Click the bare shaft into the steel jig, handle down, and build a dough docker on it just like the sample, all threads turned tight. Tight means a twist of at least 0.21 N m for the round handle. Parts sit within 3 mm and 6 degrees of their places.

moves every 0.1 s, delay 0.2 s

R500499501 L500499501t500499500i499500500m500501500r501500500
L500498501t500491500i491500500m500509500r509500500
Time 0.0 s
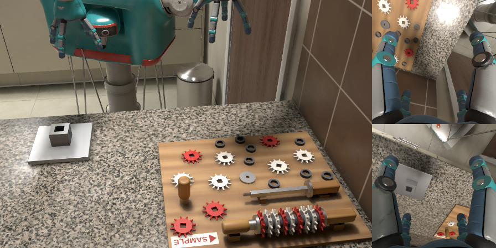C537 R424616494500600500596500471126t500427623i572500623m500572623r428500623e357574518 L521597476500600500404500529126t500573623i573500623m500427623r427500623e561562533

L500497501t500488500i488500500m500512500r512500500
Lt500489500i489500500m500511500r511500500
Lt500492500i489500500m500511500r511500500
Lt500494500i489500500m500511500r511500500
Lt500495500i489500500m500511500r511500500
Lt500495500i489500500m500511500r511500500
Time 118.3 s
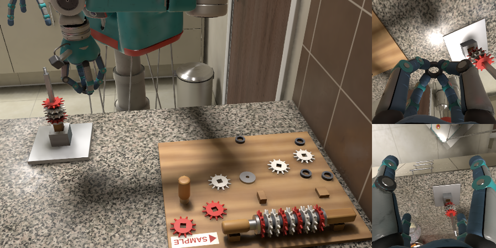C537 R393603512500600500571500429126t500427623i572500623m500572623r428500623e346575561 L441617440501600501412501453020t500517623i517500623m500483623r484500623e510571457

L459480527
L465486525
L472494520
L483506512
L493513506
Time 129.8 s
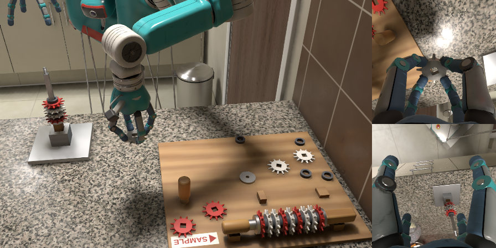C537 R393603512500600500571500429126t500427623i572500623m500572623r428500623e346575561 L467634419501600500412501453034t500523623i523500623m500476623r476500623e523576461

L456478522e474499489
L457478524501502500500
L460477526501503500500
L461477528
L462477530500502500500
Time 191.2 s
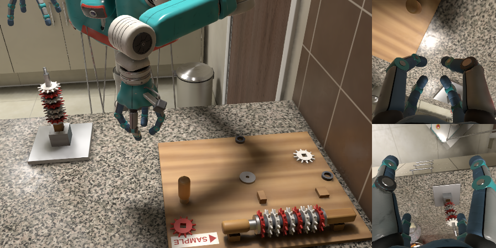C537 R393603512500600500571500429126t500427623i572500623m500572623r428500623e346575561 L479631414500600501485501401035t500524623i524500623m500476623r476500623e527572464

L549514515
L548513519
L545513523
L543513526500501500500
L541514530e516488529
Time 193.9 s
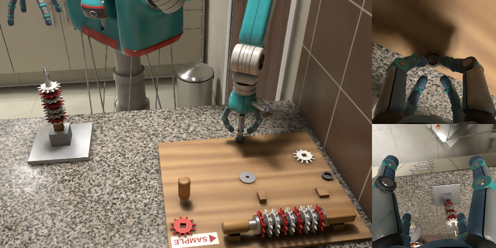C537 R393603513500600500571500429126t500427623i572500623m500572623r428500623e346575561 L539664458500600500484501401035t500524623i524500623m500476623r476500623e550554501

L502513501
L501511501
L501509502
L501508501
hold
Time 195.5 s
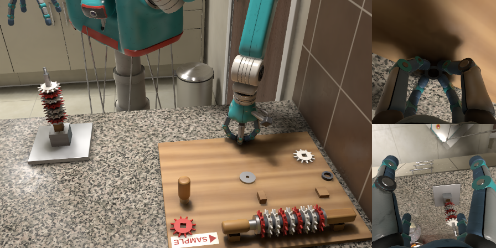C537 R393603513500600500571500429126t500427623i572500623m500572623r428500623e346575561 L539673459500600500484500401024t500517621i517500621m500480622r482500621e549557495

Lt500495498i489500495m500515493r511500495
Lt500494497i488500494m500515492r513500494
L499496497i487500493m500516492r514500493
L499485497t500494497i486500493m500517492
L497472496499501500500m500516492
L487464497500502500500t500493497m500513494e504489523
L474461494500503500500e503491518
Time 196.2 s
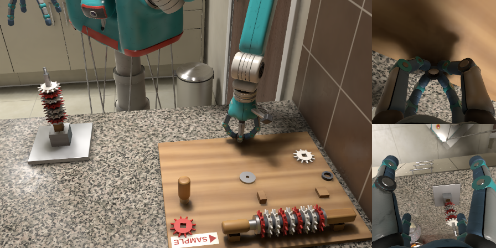C537 R393603512500600500571500429126t500427623i572500623m500572623r428500623e346575561 L539669458500600500484500401021t500517621i517500621m500482621r482500621e549556497

L462467490501505500500e500495505
L455474488501506500500e497500493
L452476489501506500500e497504487
L451476491501506500500e497506484
L450476493500507500500
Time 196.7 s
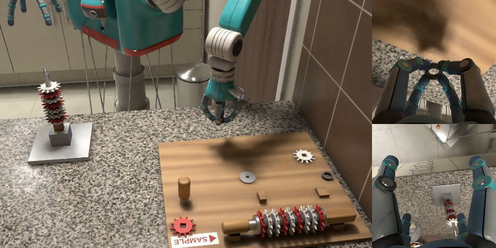C537 R393603512500600500571500429126t500427623i572500623m500572623r428500623e346575561 L518650453500600501475501403021t500516621i517500621m500482621r482500621e549553501

L450477494500507500500
L450476494501506500500
L451476495501506500500
L450476496500506501500
L450477497500506501500
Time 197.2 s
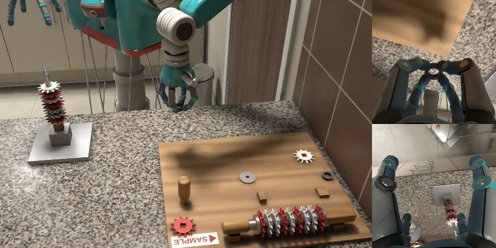C537 R393603513500600500571500429126t500427623i572500623m500572623r428500623e346575561 L493638450501600502464502407021t500516621i517500621m500482621r482500621e546557491

L449477498501506500500
L449477499501506500500
L450478500500506500500
L450478502500506500500
L449478504500506500500e456512469
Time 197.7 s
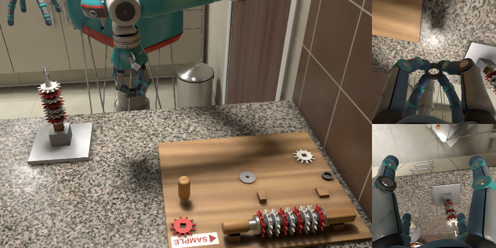C537 R393603512500600500571500429126t500427623i572500623m500572623r428500623e346575561 L466626449501600502453503412021t500516621i517500621m500482621r482500621e535567472

L449479505500506500500i486501493r514501493
L450479506500505500500i486501493r514501493
L450479509501505500500i486501493m500512494r514501493
L450479511501505500500i486501493r514501493
L451481512500505500500t500493496i486502493r514502493
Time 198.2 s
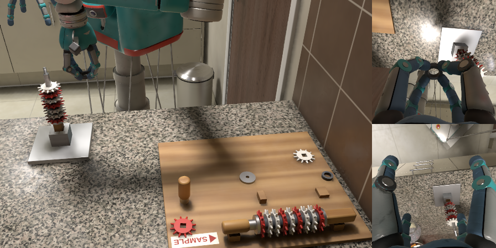C537 R393603512500600500571500429126t500427623i572500623m500572623r428500623e346575561 L438615451502600503444503417021t500516621i517500621m500482621r482500621e510573456

L457487512500505501500i486502493r514502492
L466495510500504501500i486502493r514502492
L480506506i486502493r514502493
L492513503500501500500i486502493r514502493
L498510502i486502493r514502493
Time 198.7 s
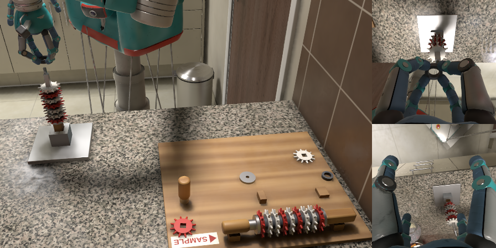C537 R392603513500600500571500429126t500427623i572500623m500572623r428500623e346575561 L415609456502600504437504422021t500516620i517500621m500482621r483500620e484574452

Li486502493m500512495r514502493
Li486502493r514502493
Li486502493r514502493
Li486502493r514502493
Li486502493r514502493
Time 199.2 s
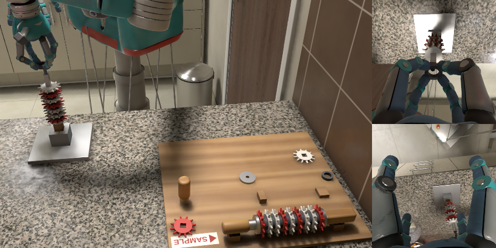C537 R393603512500600500571500429126t500427623i572500623m500572623r428500623e346575561 L413613457502600504437504422021t500516620i517500621m500482622r483500620e482576452

Lt500493497i486502493r514502493
L501498501i486502493r514502493
Li486502493r514502493
Li486502493r514502493
Li486503493r514503493
Li486503493r514503493
L501501502499500500500i486503492r514503493
L502506504498500501500i486503492r514503493
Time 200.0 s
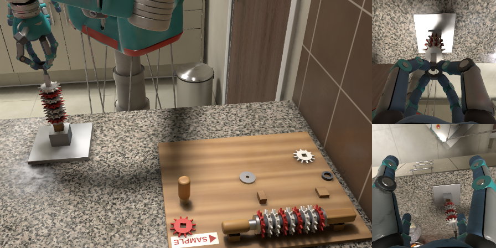C537 R393603512500600500571500429126t500427623i572500623m500572623r428500623e346575561 L413612457502600504437504423021t500516621i517500621m500482622r483500620e482576452

L502509504498500501500i486503493r514503493
L501509502i486503493r514503493
L501507501i486503493r514503493
L500505501i486503493r514503493
L500503501i486503493r514503493
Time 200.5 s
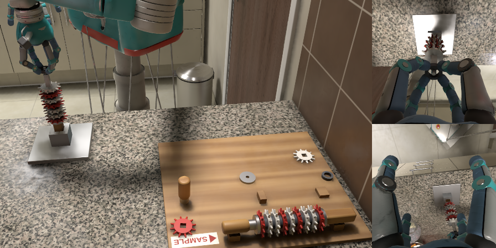C537 R393603513500600500571500429126t500427623i572500623m500572623r428500623e346575561 L414617457501600501437502422021t500516621i517500621m500482622r483500621e483577451

L501502501i486503493r514503493
L501501501i486503493r514503493
L501500500i486503493r514503493
Li486503493r514503493
Li486503493r514503493
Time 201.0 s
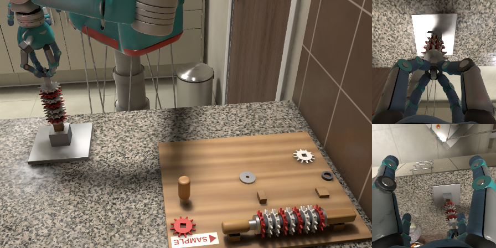C537 R393603512500600500571500429126t500427623i572500623m500572623r428500623e346575561 L414619458501600502437502422021t500516621i517500621m500482622r483500620e484578451

Li486503493r514503493
L501504501i486503493r514503493
L501513501i486503493r514503493
L501517501t500496498i493502497m500506498r507502497
L500515501t500499500i499500500m500501500r501500500
L500509501t500502500i501500500m500499500r499500500
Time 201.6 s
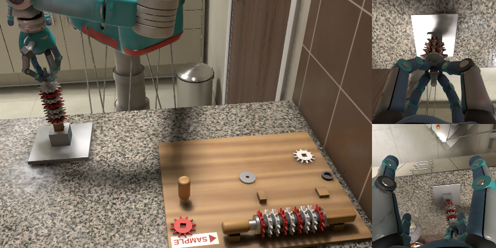C537 R393603513500600500571500429126t500427623i572500623m500572623r428500623e346575561 L414623457501600502437502422021t500516621i517500621m500482622r483500621e484580451

Lt500503500i503500500m500497500r498500500
Lr498500500
Lt500502500m500498500
Lm500498500
L501499501m500498500
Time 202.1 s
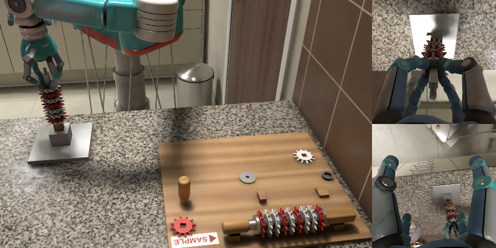C537 R393603513500600500571500429126t500427623i572500623m500572623r428500623e346575561 L414626457501600502437502422026t500519621i520500621m500480622r480500621e484582451

L501492501m500498500
L501480501
L501465499t500502501i502500501m500498501r498500501
L502454498t500504501i504500501m500498501r497500501
L510460489t500512502i512500502m500490501r488500502
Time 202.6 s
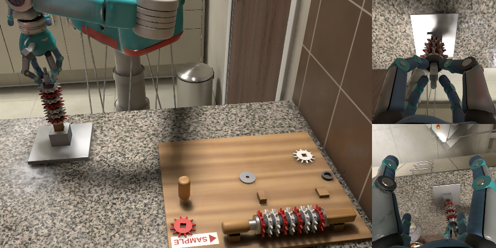C537 R393603512500600500571500429126t500427623i572500623m500572623r428500623e346575561 L414621457501600502437502422029t500520621i520500621m500477622r479500621e484580451

L522480474t500513501i513500501m500488500r487500501
L530498463t500510501i511500501m500490501r489500501
L534508460e530501502
L535512462e531502503
L537514464m500499500e530503504
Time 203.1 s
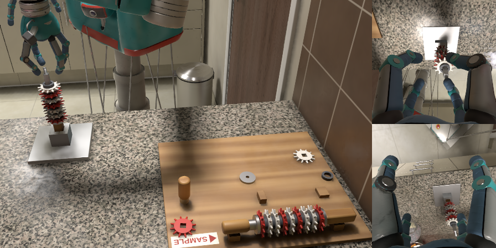C537 R393603512500600500571500429126t500427623i572500623m500572623r428500623e346575561 L423609445501600502437502422054t500534623i533500623m500466623r467500623e490574452

L540513466
L542513468
L543512471
L544512473
L546512475
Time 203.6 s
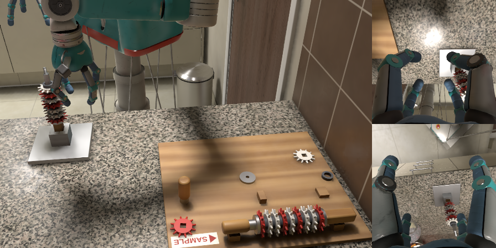C537 R393603512500600500571500429126t500427623i572500623m500572623r428500623e346575561 L445617426501600502437502422056t500535623i535500623m500465623r465500623e507576455

L547512478
L548511481
L550511484
L551512486
L552512489
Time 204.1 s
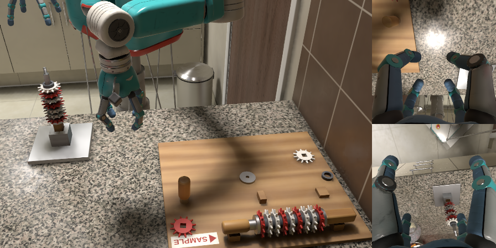C537 R393603512500600500571500429126t500427623i572500623m500572623r428500623e346575561 L470624413500600502437502422056t500535623i535500623m500465623r465500623e522575460

L552511492
L552511495
L552511498
L553512500
L553511503
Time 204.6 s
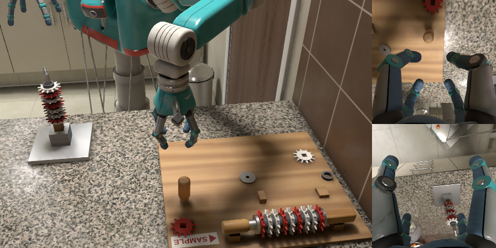C537 R393603513500600500571500429126t500427623i572500623m500572623r428500623e346575561 L498631408500600501437501422056t500535623i535500623m500465623r465500623e533571469

L553511506
L552511509
L551512513500501500500
L551512515
L550512517
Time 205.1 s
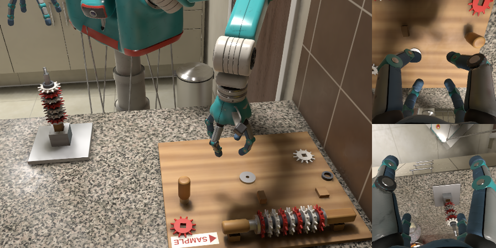C537 R393603513500600500571500429126t500427623i572500623m500572623r428500623e346575561 L527638411500600501437501423056t500535623i535500623m500465623r465500623e540565477

L549512520e508494513
L548512523
L546512525
L545513527
L544512529
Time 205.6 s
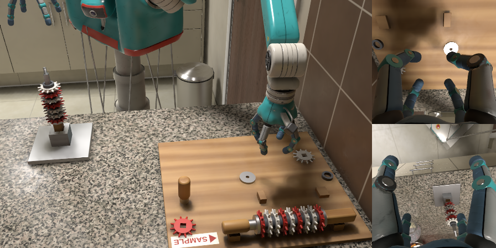C537 R393603513500600500571500429126t500427623i572500623m500572623r428500623e346575561 L554646421500600501436501423056t500535623i535500623m500465623r465500623e544561484

L542512531
L538515530
L531520525
L522523517
L511524509
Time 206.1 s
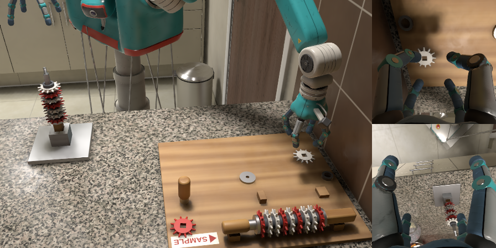C537 R393603513500600500571500429126t500427623i572500623m500572623r428500623e346575561 L576654437500600500436500423056t500535623i535500623m500465623r465500623e546560488

L504519504
hold
hold
hold
hold
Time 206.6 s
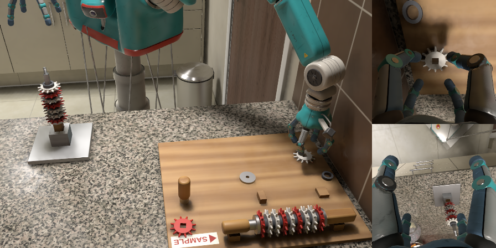C537 R393603513500600500571500429126t500427623i572500623m500572623r428500623e346575561 L580664440500600500436500423056t500535623i535500623m500465623r465500623e546565484

L500500500
L499500501
L499500501
hold
hold
L500506500
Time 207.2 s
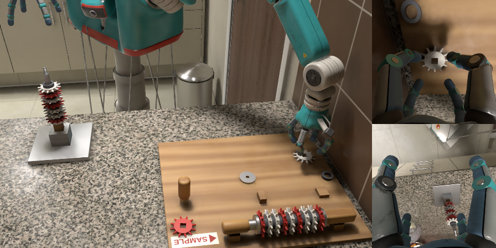C537 R393603513500600500571500429126t500427623i572500623m500572623r428500623e346575561 L580664440500600500436500423056t500535623i535500623m500465623r465500623e546565484

L500513500
L500513499
L500511500499499500500
L500509501
L500508501
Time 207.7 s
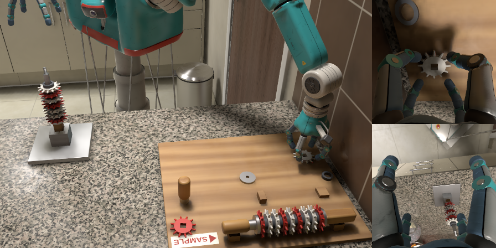C537 R393603512500600500571500429126t500427623i572500623m500572623r428500623e346575561 L580669440500600500437500423056t500535623i535500623m500465623r465500623e545568482

L501504500
hold
L500501501t500492500i492500500m500509500r509500500
Lt500488500i488500500m500512500r512500500
Lt500488500i488500500m500512500
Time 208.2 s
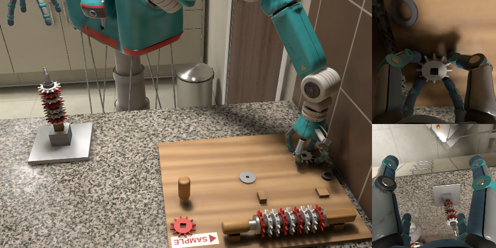C537 R393603513500600500571500429126t500427623i572500623m500572623r428500623e346575561 L580672440500600500437500422056t500535623i535500623m500465623r465500623e544570480

Lt500495500m500506500r511500500
Lt500494500i494500500m500506500r505500500
Lt500499499i498500499m500507499r506500499
Lt500494498i491500497m500509497r508500497
Lt500488495i483500493m500517493r516500493
Lt500484493i478500490m500522489r522500490
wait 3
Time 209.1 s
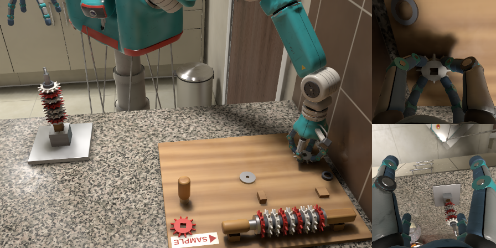C537 R393603513500600500571500429126t500427623i572500623m500572623r428500623e346575561 L580672440500600499437500422035t500524623i524500623m500476623r476500623e544570480

Lm500520491
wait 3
L499488500
L497475498
L489466490
L477465482e498482509
L467471474
L460479470
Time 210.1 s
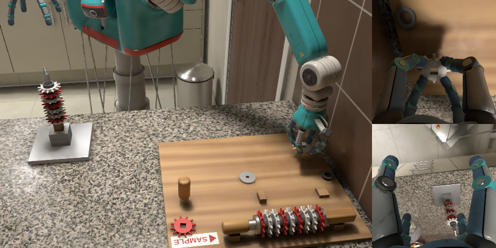C537 R393603513500600500571500429126t500427623i572500623m500572623r428500623e346575561 L576661437500600499437500422034t500524623i524500623m500476623r476500623e546564485

L458483469
L456484471
L454484473
L453484476
L452484478
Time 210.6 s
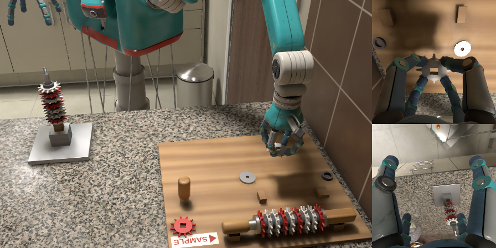C537 R393603513500600500571500429126t500427623i572500623m500572623r428500623e346575561 L554650421501600500437500422034t500524623i524500623m500476623r476500623e543561484

L451484481
L449484484
L449484486
L449485489
L448485493
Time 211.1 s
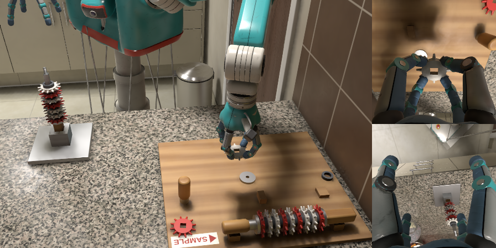C537 R393603513500600500571500429126t500427623i572500623m500572623r428500623e346575561 L527642411501600500437501422034t500524623i524500623m500476623r476500623e540565478

L447484496
L447484498
L447485502500499500500
L447485505
L448484508e480509483
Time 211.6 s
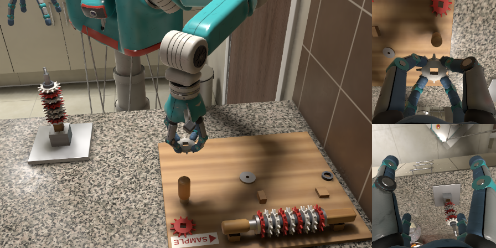C537 R393603513500600500571500429126t500427623i572500623m500572623r428500623e346575561 L498634408501600500437501422034t500524623i524500623m500476623r476500623e535572470

L448484510e478506484
L448484514
L450485517
L451485519
L452484522
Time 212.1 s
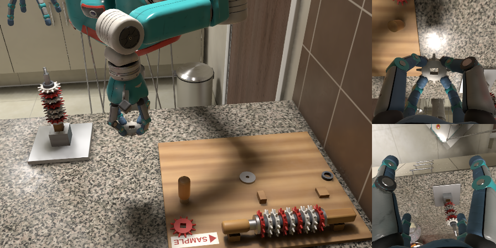C537 R393603512500600500571500429126t500427623i572500623m500572623r428500623e346575561 L469626413501600501438501422034t500524623i524500623m500476623r476500623e524576461

L453483526
L455483528
L457484530
L458483532
L461483535501500500500i480501491r520501491
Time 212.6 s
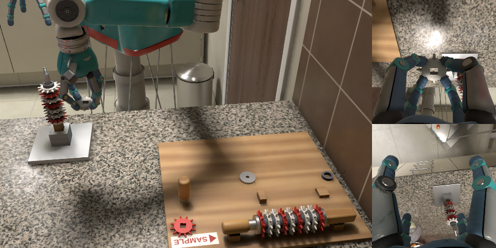C537 R393603512500600500571500429126t500427623i572500623m500572623r428500623e346575561 L443618426501600501438501422034t500524623i524500623m500476623r476500623e509579455

L463483537i480501491r520501491e469493496
L465482539i480501491r520501491e471485499
L467483540i479501491r520501491e472484501
L473489536i479501491r520501491e475490501
L479496529i480501491r520501491e480490502
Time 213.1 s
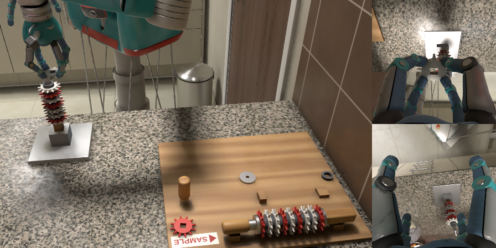C537 R393603512500600500571500429126t500427623i572500623m500572623r428500623e346575561 L422609446501600501438502422034t500524623i524500623m500476623r476500623e492575452

L487506518i480501491r520501491e489495501
L494513509i480501491r520501491e496504499
L499510503i480501491r520501491e500505499
Li480501491r520501491
Li480502491r520502491
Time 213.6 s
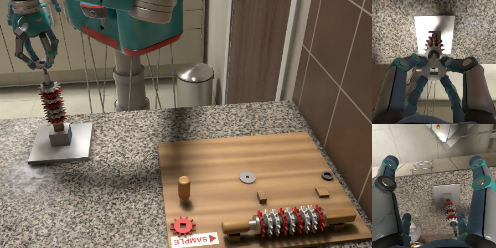C537 R393603513500600500571500429126t500427623i572500623m500572623r428500623e346575561 L413611457501600502438502422034t500524623i524500623m500476623r476500623e483572452

Li480502491r520502491
Li480502491r520502491
Li480502491r520502491
Li480502491r520502491
Li480502491r520502491
L502498500i480502491r520502491
Li480502491r520502491
L501499501i480502491r520502491
